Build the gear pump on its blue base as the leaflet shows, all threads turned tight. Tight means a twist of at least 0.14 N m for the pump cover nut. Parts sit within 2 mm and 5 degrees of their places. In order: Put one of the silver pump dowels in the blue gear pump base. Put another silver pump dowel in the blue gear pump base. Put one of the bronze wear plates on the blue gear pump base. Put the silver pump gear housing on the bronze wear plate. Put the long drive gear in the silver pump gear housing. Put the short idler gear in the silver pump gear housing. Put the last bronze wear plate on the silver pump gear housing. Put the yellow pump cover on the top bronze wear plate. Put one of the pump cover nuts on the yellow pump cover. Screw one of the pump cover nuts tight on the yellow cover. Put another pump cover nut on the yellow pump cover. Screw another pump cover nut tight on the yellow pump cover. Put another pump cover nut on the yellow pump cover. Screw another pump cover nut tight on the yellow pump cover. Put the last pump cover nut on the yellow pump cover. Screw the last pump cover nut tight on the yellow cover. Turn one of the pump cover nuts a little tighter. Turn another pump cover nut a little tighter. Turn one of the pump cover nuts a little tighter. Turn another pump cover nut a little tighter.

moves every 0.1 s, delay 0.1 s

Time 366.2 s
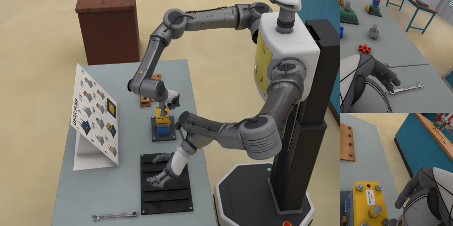C541 R492787581500600500551500586010t517532622i518569624m507547580r489544571e502704632 L479783490422559523513479597068t512491634i526407635m507407635r489456571e562699449

R500500533500474500500
R499500524500480500500
R500502516500487500500
R501501508501494500500
R501500503501498500500
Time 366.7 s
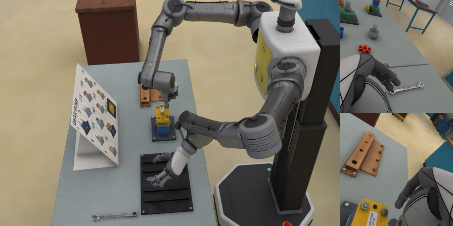C541 R492788593500600500518500598010t517532622i518569624m507547580r489544571e502699640 L479783490422559523513479597068t512491634i526407635m507407635r489456571e562699449

hold
hold
R499502503500493500500
R497505504500485500500
R496507504500481500500
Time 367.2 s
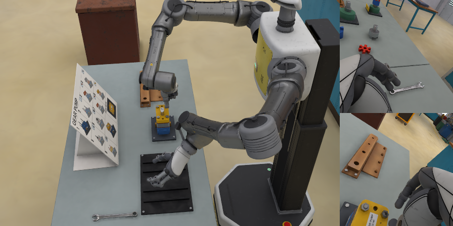C541 R491789594500600500511500599010t517532622i518569624m507547580r489544571e502699640 L479783490422559523513479597068t512491634i526407635m507407635r489456571e562699449

R496509504500482500500
R498511503500488500500
R500512502t500502500i500498500
R501508501t501505500i500495500
Rt501505500
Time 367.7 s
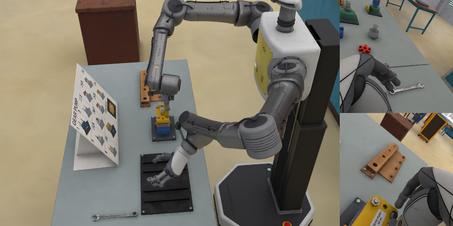C541 R490795595501600501490500600009t517533622i518568623m507547580r489544571e502700639 L479783490422559523513479597068t512491634i526407635m507407635r489456571e562699449

Rt501505500i500496500
Rt501505500i501495500
Rt501505500
Rt501505500i500495500
Rt501505500i500495500
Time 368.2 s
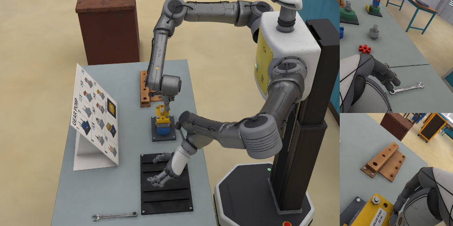C541 R490795595500600500490500600000t518539623i519562624m507547581r489544571e502700639 L479783490422559523513479597068t512491634i526407635m507407635r489456571e562699449

Rt500501500i500495500
Rt501507497i501494497m500499499
R500503501t502517493i503485492m500500496r500500498
Rt503526488i505478485r500500497
Rt503527487i505476484m500500496r500500497
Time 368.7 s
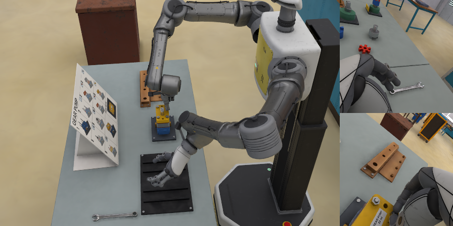C541 R490794595500600500490500600000t518540622i520560624m507547578r489544570e502700639 L479783490422559523513479597068t512491634i526407635m507407635r489456571e562699449

Rt503526487m500500497r500500497
Rt503526487m500500497r500500497
Rt503527487m500500497r500501497
R500502501499502500500t503527487m500500497r500501497
R500502501499513500500t503527487m500500497r500501497
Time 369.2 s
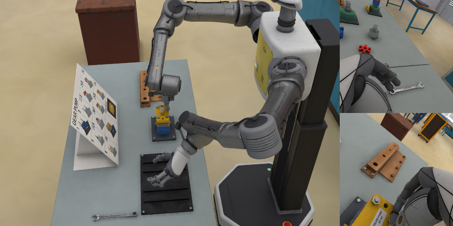C541 R490794595500600500491500600000t518540623i520561624m507548573r489544564e502700639 L479783490422559523513479597068t512491634i526407635m507407635r489456571e562699449

R500502501500525500500t503527487m500500497r500501497
R500502501500532500500t504527486m500500497r500501497
R500503501500534500500t504527486m500501497r500501498
R501503501500534500500t504528486r500501499
R501503501500531500500t504528486
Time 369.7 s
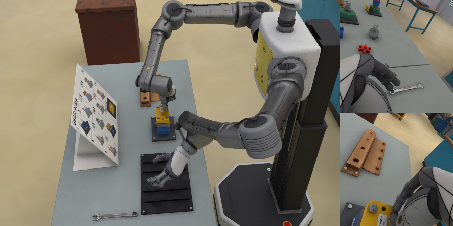C541 R490794595500600500535500594000t518539623i520561624m507548568r489546561e501707641 L479783490422559523513479597068t512491634i526407635m507407635r489456571e562699449

R502503501500520500500t504529486
R502503500500509500500t504529485
R503502500t504528486i504478486
Rt503526487
Rt503520491i503483490
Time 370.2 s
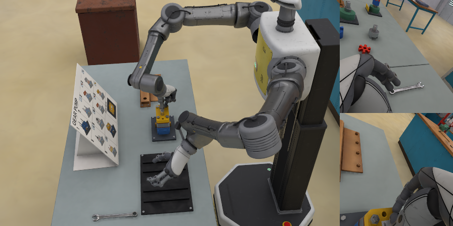C541 R489794595499600500556500583000t518541622i520559623m507549568r489546560e501709643 L479783490422559523513479597068t512491634i526407635m507407635r489456571e562699449

Rt501507497i501494497
Rt500499500i500501500
hold
Rt500499500
Rt500499500i500502501
Rt499497500i499503500m500500501r500499501
R503500499t499494500i499507500m500499505r500498505
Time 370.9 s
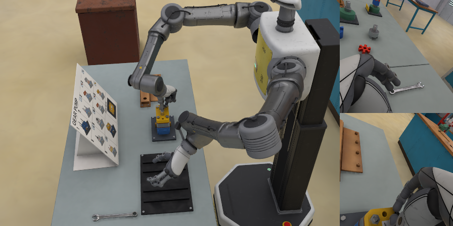C541 R489795595499600501556500583001t518538622i520563622m507549568r489546561e501709643 L479783490422559523513479597068t512491634i526407635m507407635r489456571e562699449

R502500499499500499500t499493500i498507501m500499506r500497507
Rm500500506r500498507
R502499501m500500506r500500505
R502493501t500499501m499500506r500500504
R502487500
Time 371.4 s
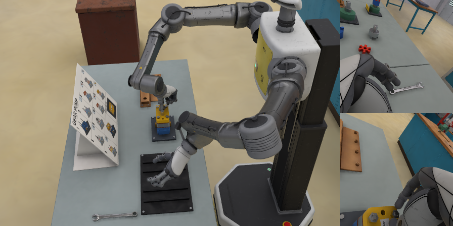C541 R490794595500600500556500583009t517533622i518569623m507547577r489544570e501709643 L479783490422559523513479597068t512491634i526407635m507407635r489456571e562699449

R504483497
R506485495m500500501
R505490497
hold
R501499501m500500501
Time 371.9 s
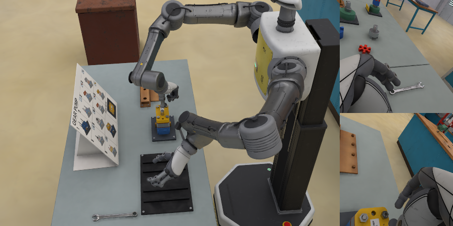C541 R491788593500600500556500583010t517532623i518569624m507547579r489543571e501705643 L479783490422559523513479597068t512491634i526407635m507407635r489456571e562699449

hold
R501499500500499500500
R500497498500494500500
R498496494500487500500
R496497488500477500500
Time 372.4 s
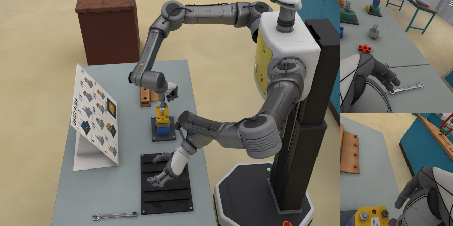C541 R490788591501600500545500589010t517532623i518569624m507547580r489543571e501705640 L479783490422559523513479597068t512491634i526407635m507407635r489456571e562699449

R493498482500469501500
R491499478500461501500e508487470
R490499476499457501500e509484471
R492499478500459500500e508486479
R493499482500465500500
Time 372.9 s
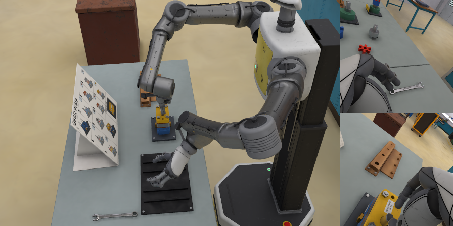C541 R485788580501600500485500599010t517532623i518569624m507547580r489543571e504698628 L479783490422559523513479597068t512491634i526407635m507407635r489456571e562699449

R495501487499475501500
R497503492499484501500
R499502497500492501500
hold
hold
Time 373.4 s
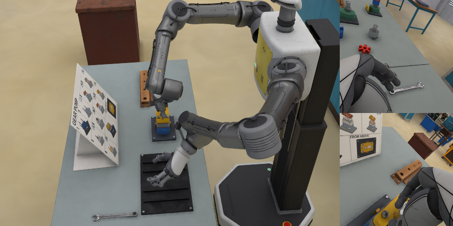C541 R483789576500600501460499591010t517532623i518569624m507547580r489543571e505696625 L479783490422559523513479597068t512491634i526407635m507407635r489456571e562699449

hold
R498503501499497500500
R496506501499494500500
R496509501500494500500
R497510501500495500500
R499510501
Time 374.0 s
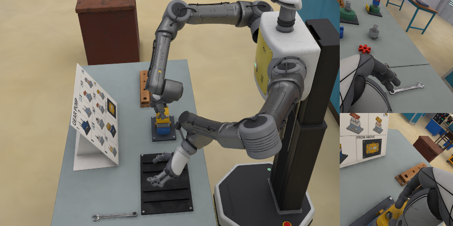C541 R481792576500600500453500588010t517532623i518569624m507547580r489543571e505698625 L479783490422559523513479597068t512491634i526407635m507407635r489456571e562699449

R500509501t500502500i500498500
R501505501t501506500i501495500
hold
Rt501506500i500495500
Rt501506500i500495500
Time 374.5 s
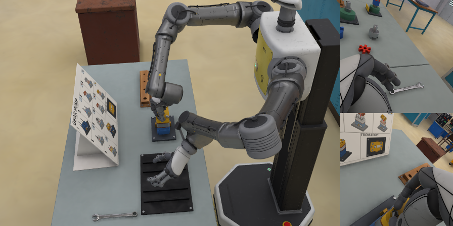C541 R481795576500600500452500588002t518538623i519564624m507547580r489543571e505699625 L479783490422559523513479597068t512491634i526407635m507407635r489456571e562699449

Rt501506500
Rt501506500i500495500
Rt500502499i500499499
Rt501511495i502490495m500500498r500500499
Rt503521490i504481489m500500496r500500497
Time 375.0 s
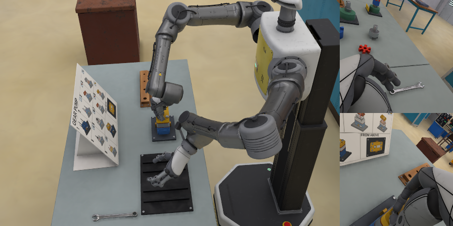C541 R481794576500600500452500588000t518541623i519562624m507547581r489543571e505699625 L479783490422559523513479597068t512491634i526407635m507407635r489456571e562699449

Rt503527487i505475485
Rt503527487m500500497r500500497
Rt503527487m500500497r500500497
Rt503526486i505476484m500500497r500500497
R500502501500502500500t503526486m500500497r500501497
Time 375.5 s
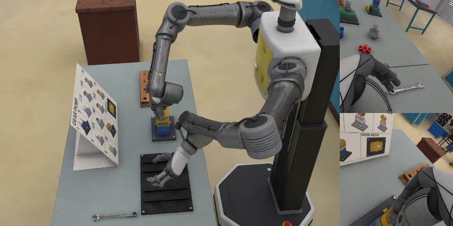C541 R481794576500600500452500588000t518542623i519562624m507547575r489543566e505699625 L479783490422559523513479597068t512491634i526407635m507407635r489456571e562699449

R500502501500513500500t503526486m500500497r500501497
R500502501500525500500t503526486m500500497r500501497
R500502501500532500500t503527486m500500497r500501497
R500502501500533500500t504527486m500500497
R500502501500533500500t504527486m500501497r500501498
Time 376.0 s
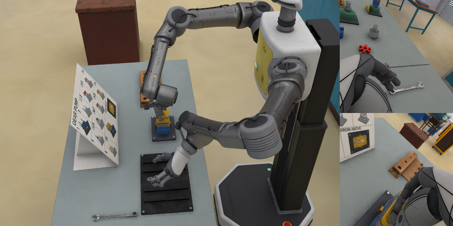C541 R481794576500600500490500599000t518540624i520562624m507547570r489545561e505705622 L479783490422559523513479597068t512491634i526407635m507407635r489456571e562699449

R499503501500531500500t504528485r500502499
R499503501500521500500t504528485
Rt504528485
Rt504528485
Rt504528485
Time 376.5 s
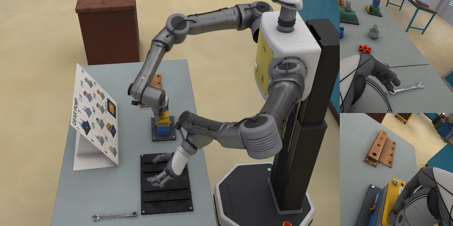C541 R482794576501600500519500598000t518540624i520562624m507548568r489547560e505710622 L479783490422559523513479597068t512491634i526407635m507407635r489456571e562699449

R499503501500501501500t503522489i503481489
Rt501508497i501493497
Rt500499500i499500500
Ri500501500
Rt500499500i500501500
Rt500499500i500501500
Rt500498500i500502500
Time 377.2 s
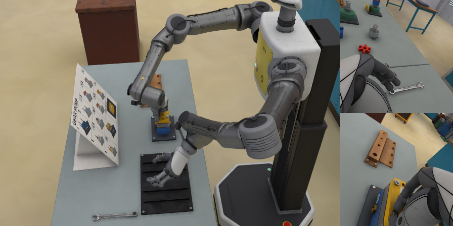C541 R481794576500600500519500598004t517537623i519565624m507548568r489547560e505710621 L479783490422559523513479597068t512491634i526407635m507407635r489456571e562699449

Rt499495499i499505500m500499505r500498504
Rt499495499i498506500m500498508r500499505
Ri498504500m500498508r500499506
Rt500498500m500500506r500499506
Rm500501505
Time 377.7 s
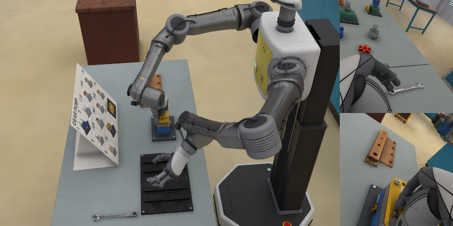C541 R481795576500600500519500598008t517533622i518569623m507546576r489545567e505711621 L479783490422559523513479597068t512491634i526407635m507407635r489456571e562699449

R502499502i499501501r500498504
R502493502
R503486501i499500501
R506483499
R508484498
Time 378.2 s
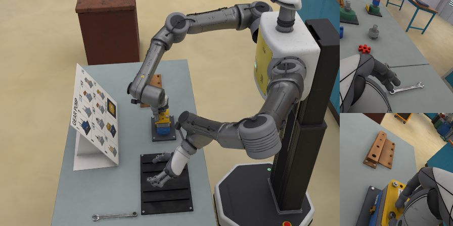C541 R482790575500600500519500598009t517533622i518569624m507547580r489543571e505708622 L479783490422559523513479597068t512491634i526407635m507407635r489456571e562699449

R508490498
Ri500499500
Ri500499500
hold
hold
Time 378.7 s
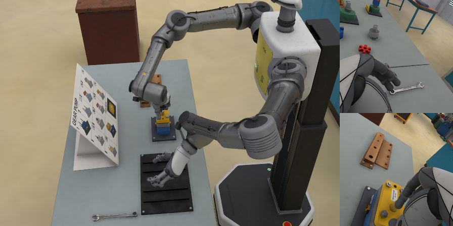C541 R483788575500600500519500598010t517533622i518569624m507547580r489543571e505706622 L479783490422559523513479597068t512491634i526407635m507407635r489456571e562699449

hold
R501491506499500501500t500497500i500503499
R499485513498499503500t499493500i499507499
R496488529497497507500t499490500i499509500
R494495545496496510500t498489500i498510500
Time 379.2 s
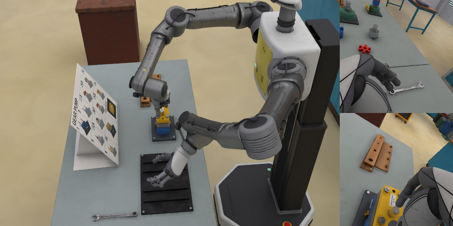C541 R482785582493600497517504599022t515525622i517577623m507547580r489543571e504701629 L479783490422559523513479597068t512491634i526407635m507407635r489456571e562699449

R492499558494495513500t498491501i499508501
R491499563494494514500t499495501
R492499565494494514500
R492498564495495514500
R492498564495495515500
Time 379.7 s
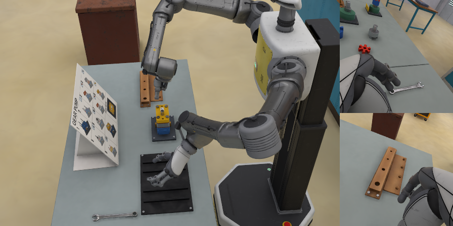C541 R477784614468594485504517599031t514518623i516583624m507547580r489543571e504690662 L479783490422559523513479597068t512491634i526407635m507407635r489456571e562699449

R491498564496495515500e514484556
R491498564496495515500e517487554
R491498564496495516500
R491498564497496516500
R491499565497496516500
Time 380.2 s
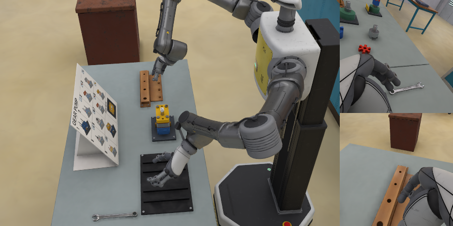C541 R473783643447582476490522597031t514518623i516583624m507547580r489543571e515684692 L479783490422559523513479597068t512491634i526407635m507407635r489456571e562699449

R490499564497496516500e530502553
R491499563497496517500e534504553
R492498558498497516500e533507546
R493499551498498513500e531509539
R494500538499499510500e522508527
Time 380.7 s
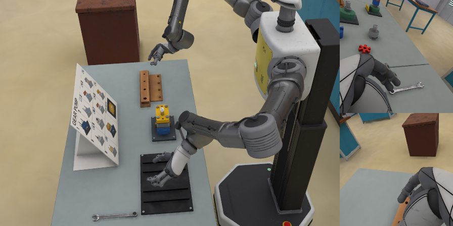C541 R468783675429562468477522595031t514518623i516583624m507547580r489543571e533686717 L479783490422559523513479597068t512491634i526407635m507407635r489456571e562699449

R496500526499499507500e515506517
R498500514500500504500
hold
hold
hold
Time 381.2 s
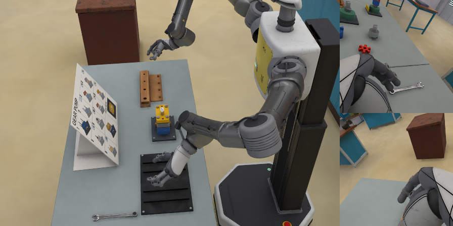C541 R468783680426559467475521595031t514518623i516583624m507547580r489543571e538687722 L479783490422559523513479597068t512491634i526407635m507407635r489456571e562699449

hold
hold
hold
R500499499
hold
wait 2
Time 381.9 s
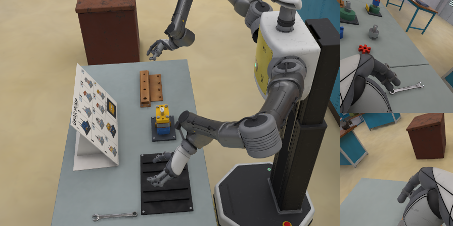C541 R467783680426559468475521595031t514518623i516583624m507547580r489543571e538687722 L479783490422559523513479597068t512491634i526407635m507407635r489456571e562699449

hold
hold
hold
hold
hold
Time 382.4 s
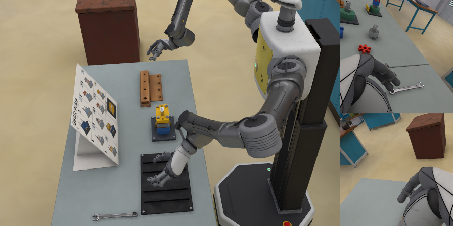C541 R467783680426559468475521595031t514518623i516583624m507547580r489543571e538687722 L479783490422559523513479597068t512491634i526407635m507407635r489456571e562699449

hold
hold
hold
hold
hold
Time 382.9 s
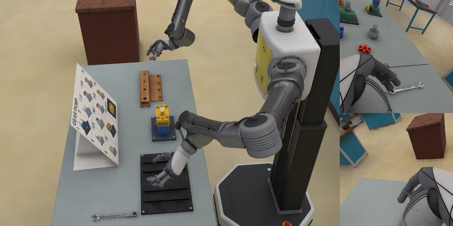C541 R467783680426559468475521595031t514518623i516583624m507547580r489543571e538687722 L479783490422559523513479597068t512491634i526407635m507407635r489456571e562699449

done
